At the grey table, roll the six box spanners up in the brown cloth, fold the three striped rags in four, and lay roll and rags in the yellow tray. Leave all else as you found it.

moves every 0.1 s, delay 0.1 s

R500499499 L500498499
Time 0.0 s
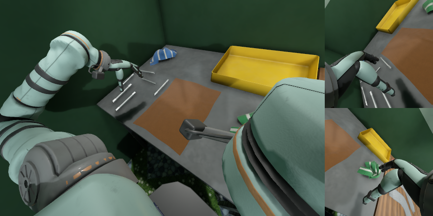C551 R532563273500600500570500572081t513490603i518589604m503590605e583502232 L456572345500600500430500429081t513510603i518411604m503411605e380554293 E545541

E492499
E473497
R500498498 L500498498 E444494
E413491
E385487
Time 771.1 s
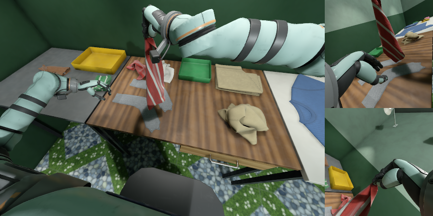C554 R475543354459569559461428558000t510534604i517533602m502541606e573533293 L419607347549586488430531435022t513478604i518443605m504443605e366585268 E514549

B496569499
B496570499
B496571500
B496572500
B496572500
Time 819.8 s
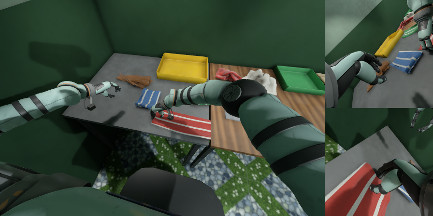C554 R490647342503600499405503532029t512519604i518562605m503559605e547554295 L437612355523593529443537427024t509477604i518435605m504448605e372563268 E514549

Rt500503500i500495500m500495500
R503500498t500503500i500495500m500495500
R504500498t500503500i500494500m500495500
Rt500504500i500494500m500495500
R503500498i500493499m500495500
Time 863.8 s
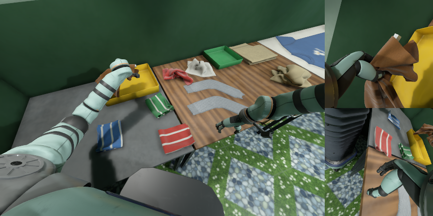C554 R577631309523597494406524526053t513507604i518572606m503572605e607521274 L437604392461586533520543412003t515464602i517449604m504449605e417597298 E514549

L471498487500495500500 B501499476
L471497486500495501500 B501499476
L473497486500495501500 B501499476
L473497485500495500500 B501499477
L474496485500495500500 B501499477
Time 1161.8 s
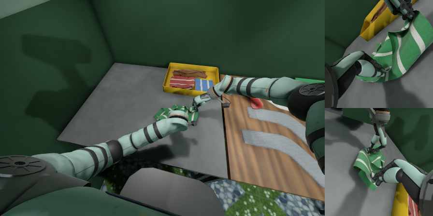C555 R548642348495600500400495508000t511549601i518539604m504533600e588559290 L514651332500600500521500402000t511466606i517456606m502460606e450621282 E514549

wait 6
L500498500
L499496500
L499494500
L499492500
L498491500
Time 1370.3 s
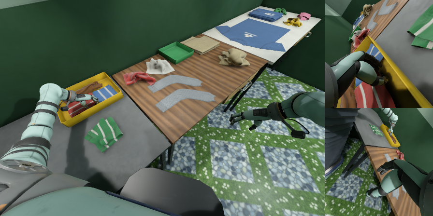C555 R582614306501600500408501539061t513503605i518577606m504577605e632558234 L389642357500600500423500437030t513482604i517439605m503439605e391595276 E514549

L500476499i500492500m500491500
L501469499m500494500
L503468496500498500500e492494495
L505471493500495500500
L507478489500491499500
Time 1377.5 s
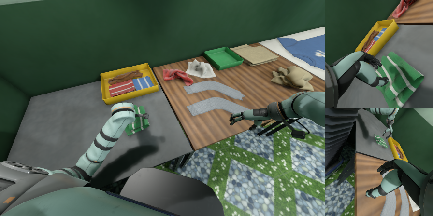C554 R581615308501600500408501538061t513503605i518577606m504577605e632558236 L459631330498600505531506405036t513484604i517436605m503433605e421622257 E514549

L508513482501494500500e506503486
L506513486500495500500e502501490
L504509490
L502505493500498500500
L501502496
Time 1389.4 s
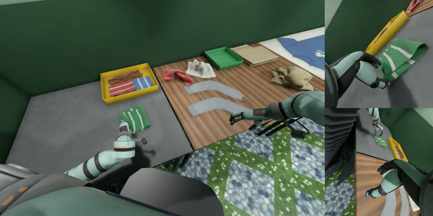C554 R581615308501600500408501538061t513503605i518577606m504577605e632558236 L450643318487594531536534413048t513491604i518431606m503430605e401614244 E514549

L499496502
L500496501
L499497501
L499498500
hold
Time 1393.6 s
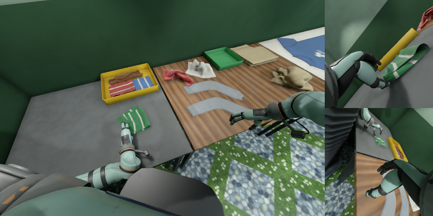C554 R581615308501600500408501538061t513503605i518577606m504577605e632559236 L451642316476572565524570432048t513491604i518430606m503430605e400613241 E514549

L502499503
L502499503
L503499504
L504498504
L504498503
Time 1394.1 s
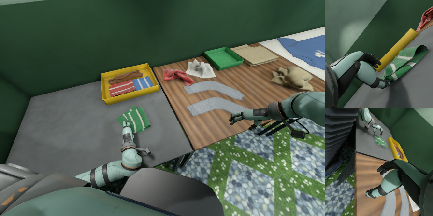C554 R581615308501600500408501538061t513503605i518577606m504577605e632559236 L452642318476572565525569432048t513491604i518430606m503430605e401614243 E514549

L504499502
L504499502
L505499503
L505499503
L503499502
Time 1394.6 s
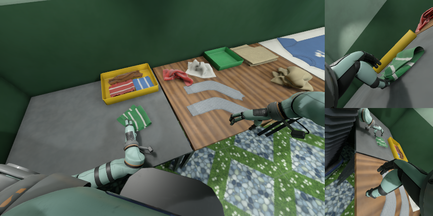C554 R581615308501600500408501538061t513503605i518577606m504577605e632558236 L455642320476572565524569432048t513491604i518430606m503430605e404616245 E514549

L502499501
hold
hold
hold
L500498498
L500498497499500499500
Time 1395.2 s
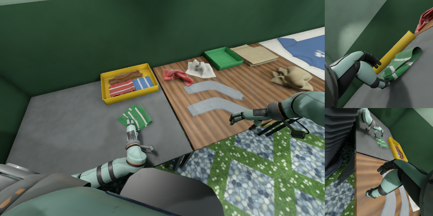C554 R581615308501600500408501538061t513503605i518577606m504577605e632558236 L456642321476572565524569432048t513491604i518430606m503430605e405616245 E514549

L501499496497500499500
L503499494496500499500
L504497493495500498500
L505497494494499497500e505503499
L507496496491497496500e512506499
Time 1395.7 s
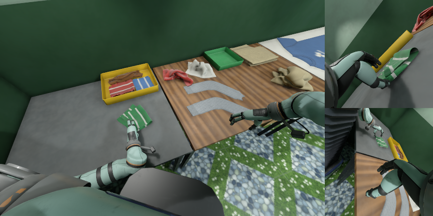C554 R581615308501600500408501538061t513503605i518577606m504577605e632558236 L458641319478576561526565428048t513491604i518430606m503430605e406617243 E514549

L509495497489495495500e519509496
L510494498487494494500
L511494499486494494500
L511494500487494494500
L510495501487494494500
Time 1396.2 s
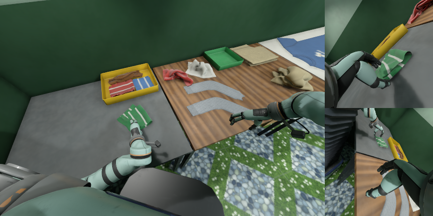C554 R581615308501600500408501538061t513503605i518577606m504577605e632558236 L463640317481590540539544419048t513491604i518430606m503430605e417622241 E514549

L510496503487494493500
L510496504487494493500
L508497504489494494500
L507498504491494494500
L505499503493496495500e522501505
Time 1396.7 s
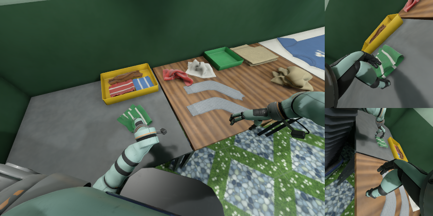C554 R581615308501600500408501538061t513503605i518577606m504577605e631558236 L469639318490598515552518417048t513491604i518430606m503430605e437626241 E514549

L503499502495498497500e513500505
hold
hold
hold
Lt501488500i500494500m500490500
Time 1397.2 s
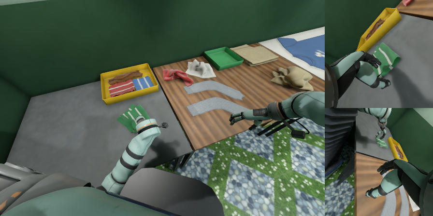C554 R581615308501600500408501538061t513503605i518577606m504577605e631558236 L471639319495600507556509418048t513491604i518430606m503430605e444626242 E514549

Lt501489501i499497501
Lt501489500i499497500m500490500
Lt501489500i500498501m500490500
Lt501490500i500497500
Li500497500m500494500
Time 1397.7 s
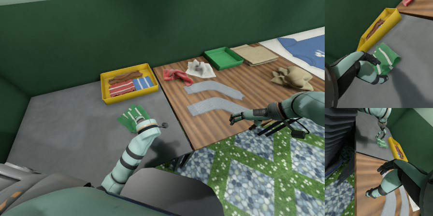C554 R581615308501600500408501538061t513503605i518577606m504577605e631558236 L471639319495600507556509418043t514477605i517425606m503416605e444626242 E514549

Lt500497500i500496500m500497500
Li500497500m500498500
Li500497500
Li500497500
Li500497500
Li500496499
Li500494499
L498501500500499500500
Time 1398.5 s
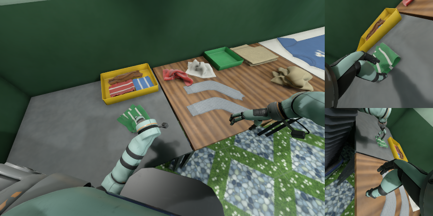C554 R581615308501600500408501538061t513503605i518577606m504577605e631558236 L471639319495600507556509418045t515472605i517417606m503412605e444626242 E514549

L496503502
L494505504499499499500
L492507505
L493508504499499499500
L495507503
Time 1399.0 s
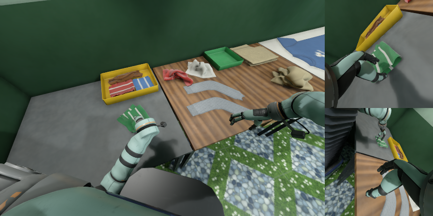C554 R581615308501600500408501538061t513503605i518577606m504577605e631558236 L469641321495600506558508419047t515472605i517414605m503412605e442626243 E514549

L496506502
L498505501
L499505500e492500504
L498505500e490500506
L498504500e492500505
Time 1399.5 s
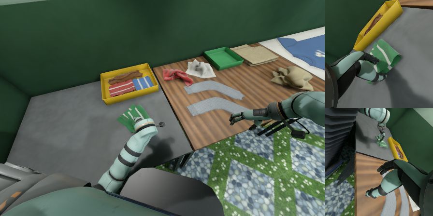C554 R581615308501600500408501538061t513503605i518577606m504577605e631558236 L468645322496600506558507419047t515472605i517414605m503412605e440626244 E514549

L499502500e493500505
hold
hold
hold
Li501497499m500510501
Li501499500
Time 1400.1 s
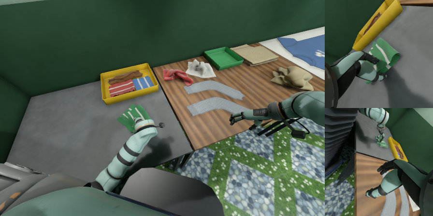C554 R581615308501600500408501538061t513503605i518577606m504577605e631558236 L468647322496600506558507419047t515472605i517414605m503412605e437626245 E514549

Li501500500m500510501
Lm500510500
Li500502501m500510500
Li500503501m500510499
Li500502500m500509499
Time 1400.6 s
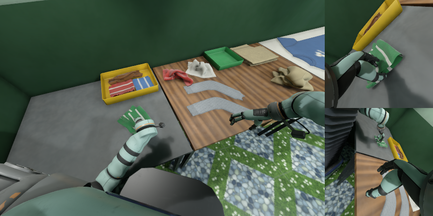C554 R581615308501600500408501538061t513503605i518577606m504577605e631558236 L468647322496600506558507419039t514472605i518414605m503428606e437626245 E514549

Li500499500m500508499
Li500497499
hold
hold
hold
hold
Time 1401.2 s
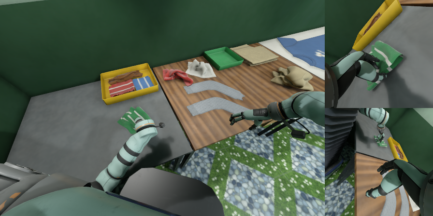C554 R581615308501600500408501538061t513503605i518577606m504577605e631558236 L468647322496600506558507419034t514472605i518415606m503436605e437626245 E514549

L499499499501500500500
L499499499501500501500
L499499499501500501500
hold
L499499499501500500500
hold
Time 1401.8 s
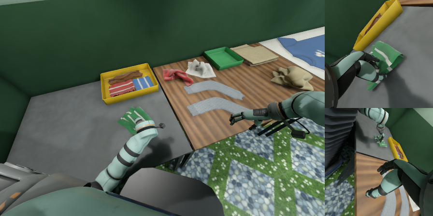C554 R581615308501600500408501538061t513503605i518577606m504577605e631558236 L468647322495600507558509419034t515472605i518415606m503437605e436626245 E514549

hold
Li500496498m500506500
Li500507502
Li500507502m500506500
hold
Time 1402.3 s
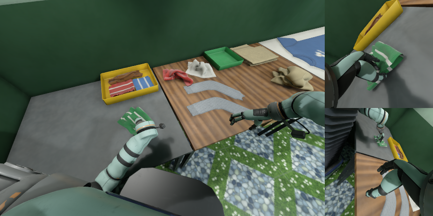C554 R581615308501600500408501538061t513503605i518577606m504577605e631558236 L468647322495600508558509419029t515472605i518419607m503442605e436626245 E514549

hold
Li500501500
hold
Li500502500
Li500504501
Li500505501
hold
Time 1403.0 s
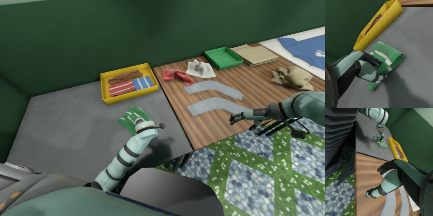C554 R581615308501600500408501538061t513503605i518577606m504577605e631558236 L468647322495600508558509419026t515472605i518424608m503443605e436626245 E514549

Li500499500
Li500497499
L499499500501500501500i500496499
hold
L499499499502500501500i500495499
L500499498503500502500
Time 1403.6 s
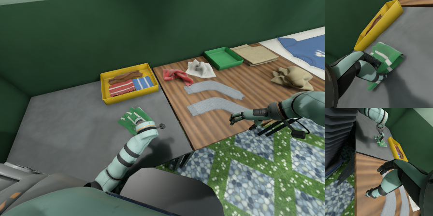C554 R581615308501600500408501538061t513503605i518577606m504577605e631558236 L468647322494599508558511419025t515472605i518426608m503443605e436626245 E514549

L500498499503500502500
L499498499503500502500
L499499499
hold
hold
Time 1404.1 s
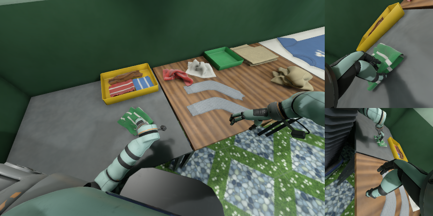C554 R581615308501600500408501538061t513503605i518577606m504577605e631558236 L468647322490599513558517420026t515472605i518423608m503443605e435625245 E514549

Li500495499m500501500
Lm500505501
Li501509501
Li501510502m500505501
Li501510502m500506500
Li500510501m500507499
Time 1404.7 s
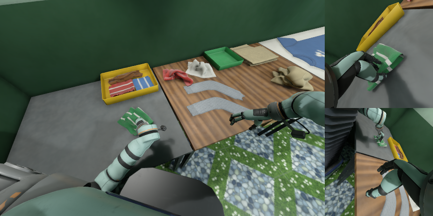C554 R581615308501600500408501538061t513503605i518577606m504577605e631558236 L468647322490599513558517420022t514472605i519427608m503447607e435625245 E514549

Li500510500
Li499510500
Li499509499
hold
hold
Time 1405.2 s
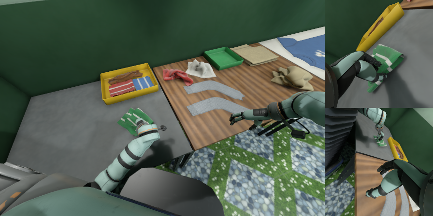C554 R581615308501600500408501538061t513503605i518577606m504577605e631558236 L468647322490599513557517420012t514473605i518443608m503452606e435625245 E514549

L499499499501500500500i500504499
L499499499502500501500i500504499
L499498499502500502500i500504499
L499498499503500502500i500503499
Li500503499
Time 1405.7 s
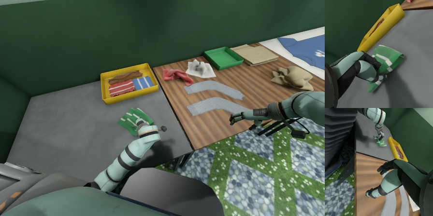C554 R581615308501600500408501538061t513503605i518577606m504577605e631558236 L468646322488598515557519420009t514473605i518449607m503453606e434625245 E514549

L499498499502500501500
Li500502499
hold
hold
Lt502487497i499508497m501507496
Lt502486496i499509497m501509495
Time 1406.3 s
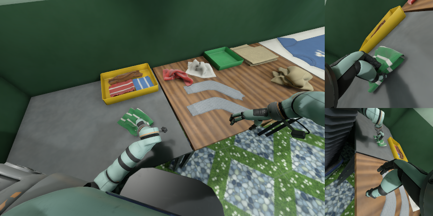C554 R581615308501600500408501538061t513503605i518577606m504577605e631558236 L468646322487597518557523421007t514473605i518452605m503454606e434625245 E514549

Lt502487496i500508497
Lm500507495
Li500506497
hold
hold
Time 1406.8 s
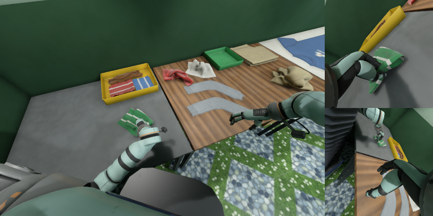C554 R581615308501600500408501538061t513503605i518577606m504577605e631558236 L468646322487597518557523421000t516469605i519455605m504458603e434625245 E514549

Li499507497m500506496
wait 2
L499498500
L498496500m499506496
L498494501
L497493501
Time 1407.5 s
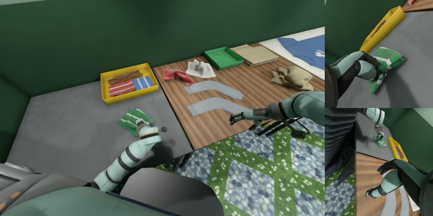C554 R581615308501600500408501538061t513503605i518577606m504577605e631558236 L468645322487597518557523421000t516469605i518454604m505459602e434625245 E514549

L497491502499500499500m500506496
L497490502
L496489503
L496489503m499506496
L496489503499500499500e502500506
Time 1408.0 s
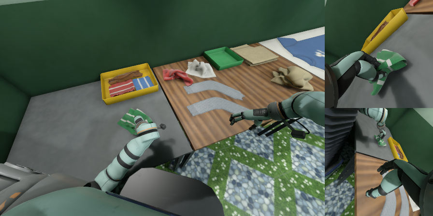C554 R581615308501600500408501538061t513503605i518577606m504577605e631558236 L467641323487598517557521420000t516469605i518454604m505459602e435625246 E514549

L495489504e503500507
L495488505499500499500e505500506
L494486505498500499500m500506496e506499507
L494486506498500499500
L494487506498500499500
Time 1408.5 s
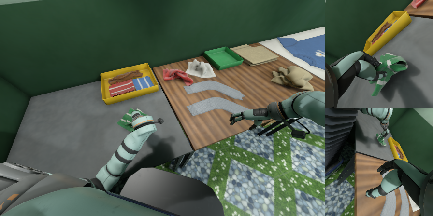C555 R581615308501600500408501538061t513503605i518577606m504577605e631558236 L465635326489598515557518420000t516469605i518454604m503460601e437625249 E514549

L494488505m502505496
L495489504499499499500
L496492503499500499500
L497494502499500499500
Lm498505495
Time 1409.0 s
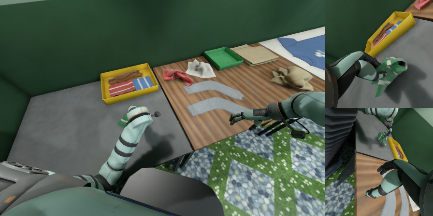C554 R581615308501600500408501538061t513503605i518577606m504577605e631558236 L462629329491599512558514420000t517469605i518454604m506460600e441625252 E514549

hold
hold
Lm498506495
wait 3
Lm499506495
hold
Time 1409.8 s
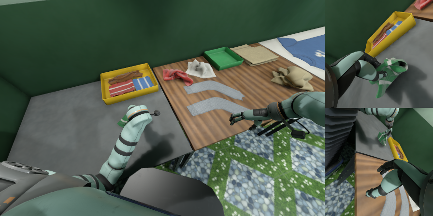C554 R581615308501600500408501538061t513503605i518577606m504577605e631558236 L462629329492599511558514420000t517469605i518455604m505461599e442625252 E514549

hold
Lm500506495
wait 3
Lm500505495
L498498500
L498496502
L497492505499501499500m500505495
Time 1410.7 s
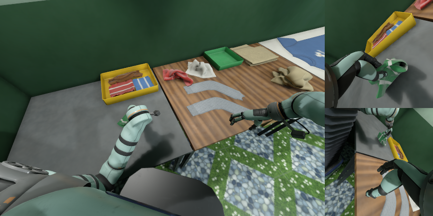C554 R581615308501600500408501538061t513503605i518577606m504577605e631558236 L462629329492599511558514420000t518469605i518455604m504462596e442625252 E514549

L496489507498502499500
L495487510498503499500m500505495
L495484512498503498500m500505495
L495483513498503498500m500505495e507496519
L494483513498503499500m500505495e506495520
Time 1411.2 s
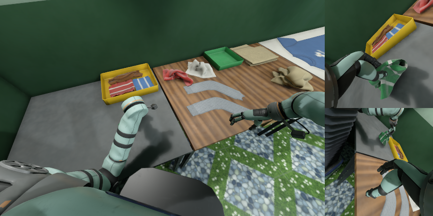C554 R581615308501600500408501538061t513503605i518577606m504577605e631558236 L460623334494600508555510417000t518469605i518455604m504463594e445624258 E514549

L495482514498503499500m500504495e508495521
L496481516498504498500
L497481518498505499500i499507497
L498481518498506499500
L498481517498506499500
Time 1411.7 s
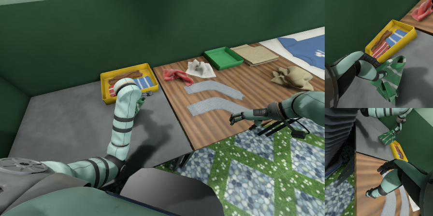C555 R581615308501600500408501538061t513503605i518577606m504577605e631558235 L458613343497600504549504413000t518469605i518455604m504466591e450621270 E514549

L498482516498505499500
L498485513499504499500
L498490509500502499500
L498493504500501500500
L498496501500501500500
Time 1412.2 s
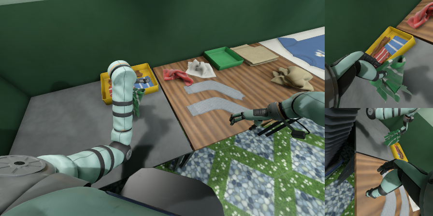C555 R581615308501600500408501538061t513503605i518577606m504577605e631558235 L458605351500600500541500409000t518469605i518455604m504466591e455615281 E514549

hold
hold
hold
hold
hold
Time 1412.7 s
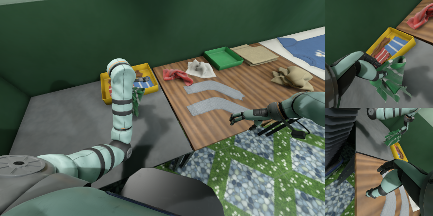C555 R581615308501600500408501538061t513503605i518577606m504577605e631558235 L458605352500600500540500408000t518469605i518455604m504466591e455615281 E514549

hold
hold
hold
hold
hold
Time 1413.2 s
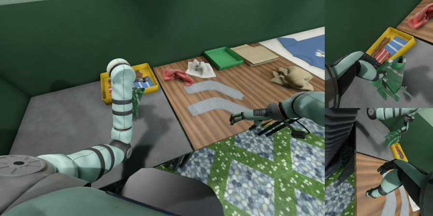C555 R581615308501600500408501538061t513503605i518577606m504577605e631558235 L458605352500600500540500408000t518469605i518455604m504466591e455615281 E514549

hold
hold
hold
hold
hold
